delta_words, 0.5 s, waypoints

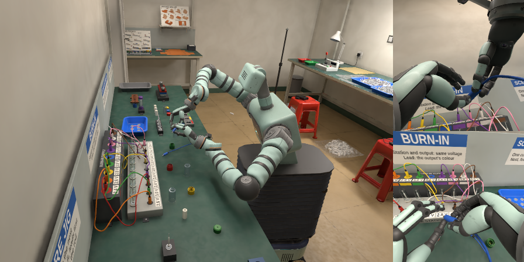R -70 555 1138, -6 78 -63, -96 13 25, 5, tips 14 30 104, 20 51 105, 6 46 105. L -76 554 1106, -87 17 46, 34 88 32, 22, tips 13 -22 104, 20 -56 106, 5 -56 105. Base. Camera 747, 2 45 89, 100 -5 0

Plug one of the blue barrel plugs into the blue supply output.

R right 5 near 1 ccw 1 close 5t499512496i499493498m500495497 L left 2 tipaway 0 close 3t499497501i500499500m500500500 B502508492
